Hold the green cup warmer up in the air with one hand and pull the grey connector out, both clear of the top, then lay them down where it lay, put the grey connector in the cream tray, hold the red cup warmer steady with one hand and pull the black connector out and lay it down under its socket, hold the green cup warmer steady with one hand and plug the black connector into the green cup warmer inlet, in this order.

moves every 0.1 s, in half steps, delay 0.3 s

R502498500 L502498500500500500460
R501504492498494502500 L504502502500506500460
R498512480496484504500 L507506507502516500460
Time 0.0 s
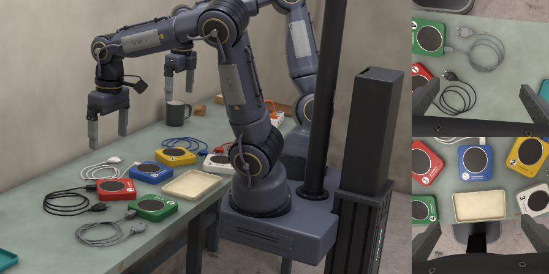C519 R485634721500600500547500588110e561557730 L445641631500600500453500412110e510556595

R494526459495470506500 L511512515502532500460
R489540441493456509500 L514518521502546498460
R486548428491446513500 L516526526504554498460
R485554426491444515500 L518530528506558499500
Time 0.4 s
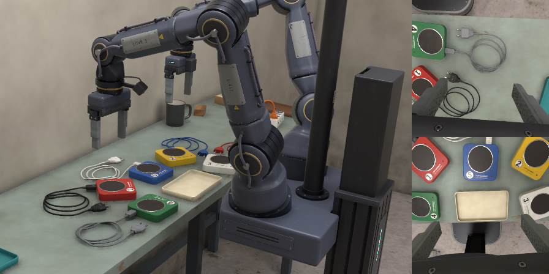C519 R484636718499600498540502592110e561557730 L446642632500600501446501416081e510556595

R487558426490444517500 L520530528504558500500
R487564424492442519500 L519532530504560500500
R487564426494444520500 L520532528506560501500
R485566424494446522500 L518534528506558501500
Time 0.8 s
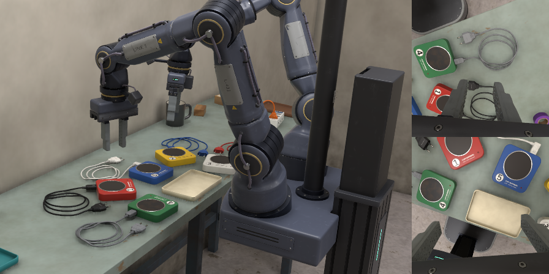C519 R481647703492599490501510599110e556559730 L449648637502600503418504443034e508557596

R485572422496444522500 L518536528506560501500
R485574426498446524500 L518536528506558501500
R487578426498446524500 L520540528508560503500
R487580426498448526500 L520542528508560503500
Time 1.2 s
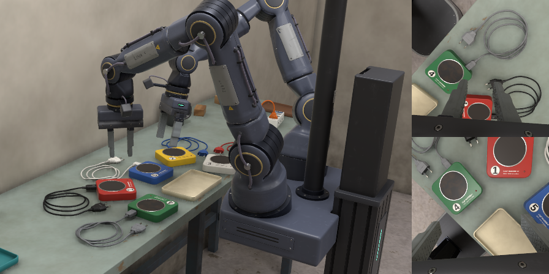C519 R478662687484597481459511591110e547562730 L452655643504600506401504484034e504558598

R488576433500452524500 L518540528508556503500
R489568443500460522500 L516538526506552503500
R492548459500472518500 L514532519506542503500
R498526478501484510500 L511520513504528502500
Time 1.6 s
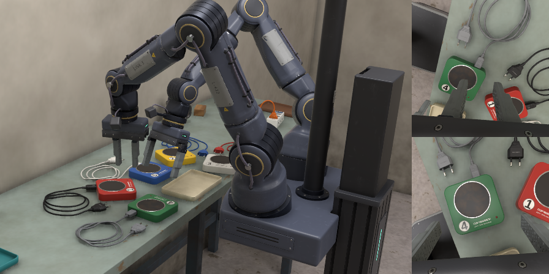C519 R475679672477593471426502568110e533570728 L456664649506599509404503528034e499560599

R501508492 L507508507502514502500
R500502500500498502500
hold
R502500502
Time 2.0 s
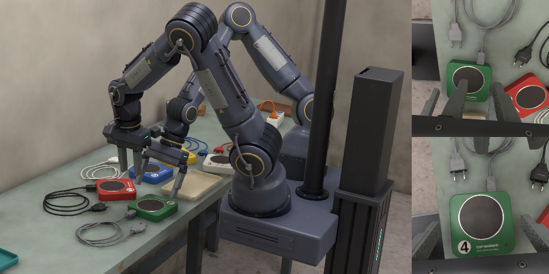C519 R473687664473591467415494553110e525576722 L458670653507599510415500553034e494562601

hold
hold
R504498500
L504498500
R504498500
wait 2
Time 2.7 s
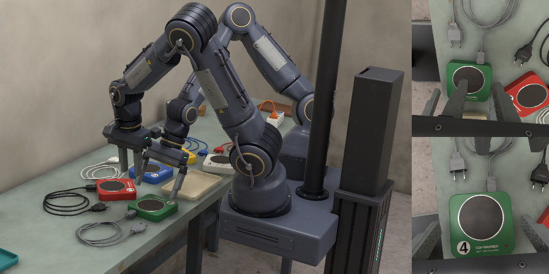C519 R473688664473590467415494553110e524576722 L458670653506599510415500553034e494563601

R502502500
R502516500 L502500500
R504532500500502500500 L502504500
R504534500
R502528500 L504502498
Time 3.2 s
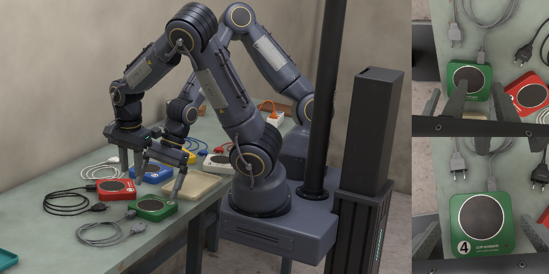C519 R473688664473590467415494553110e524576722 L458670653506599510415500553034e494562601

R500516502
R500510504
R498504504
R496500504498500498500
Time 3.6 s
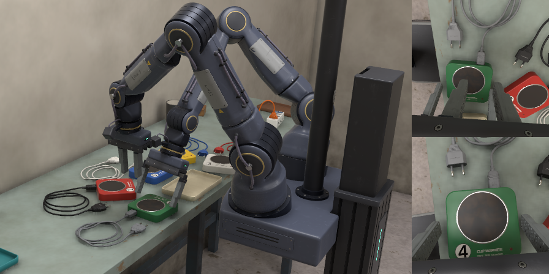C519 R473694664473590467416494554110e521579718 L458671653506599510415500553034e494563601

R496498504
R498500504496500496500
R498502504496500496500
R498502504496500496500
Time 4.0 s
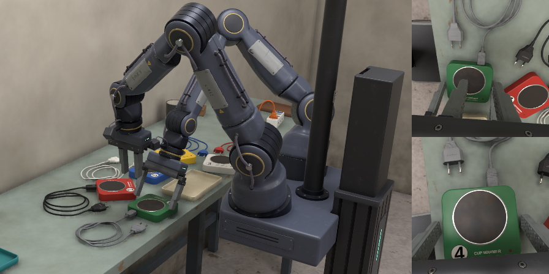C519 R472696665473591467416495553110e520581719 L458671653506599510415500553034e494563601

R498504502498500496500
R500506502
R500512502
R502514500
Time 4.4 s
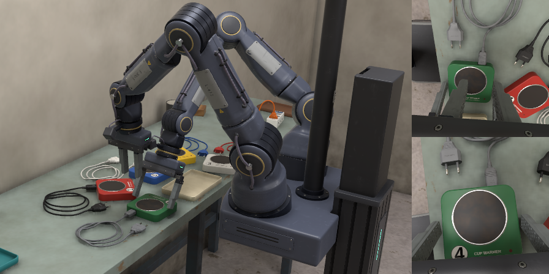C519 R471697665476591465415499553110e518584725 L458671653506599510415500553034e494563601

R502516500
R502510498
hold
L502498500
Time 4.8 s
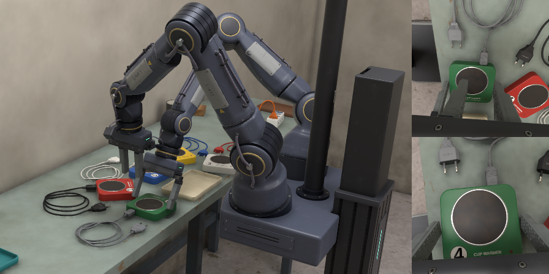C519 R471698666477591465416499554110e518585725 L458671653506599510415500553034e493563601

hold
hold
R504502498498500498490
R504502498498500500490
R504500498498500500490
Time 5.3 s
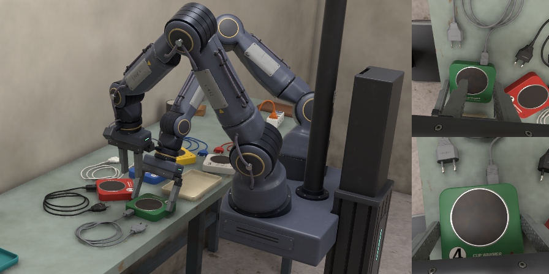C519 R471699666477591465416499554110e517585724 L458671653506599510415500553034e493563601

hold
R504494498
R504482498
R504462498500500500500
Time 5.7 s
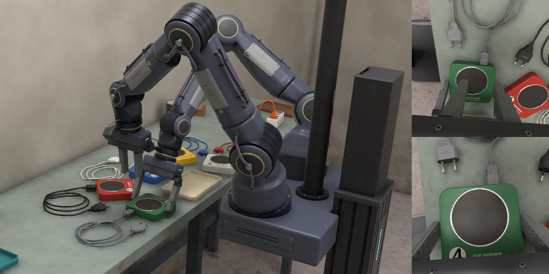C519 R471699666477591464416500554110e517586725 L458671653506599510415500553034e493563601

R506444499
R506432497
R506428499
R506438499
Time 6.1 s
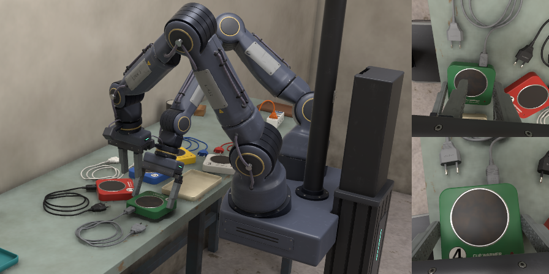C519 R471695665478591464416500554109e519584726 L458671653506599510415500553034e494563601

R504452498
R504472498
R502488498
hold
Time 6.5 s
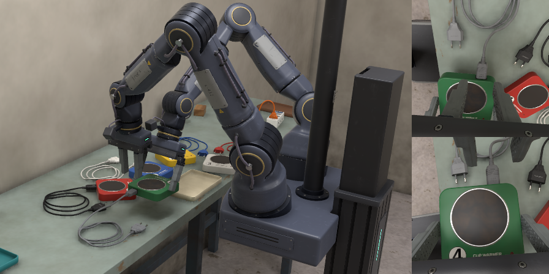C519 R472682665477591465416500554109e526577729 L458671653506599510415500553034e494563601

hold
hold
L502512500
L502526500
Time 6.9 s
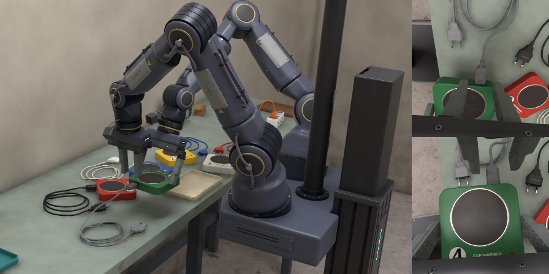C519 R472678665477591464416500554109e528576730 L458671653506599510415500553034e494563601

L502536500
L504536500
L504528500
L502520500
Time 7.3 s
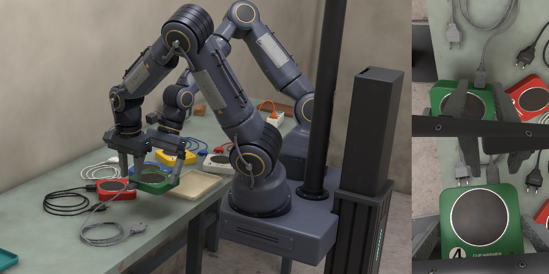C519 R472678665477591464416500554109e528576730 L458675653507599510415500553034e492564602

hold
L502502500
hold
hold
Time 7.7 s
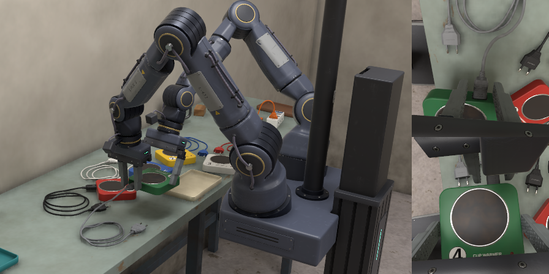C519 R472679665477591464416500554109e528576730 L458681653507599510415500553034e488566604

L502498500500500500466
hold
hold
hold
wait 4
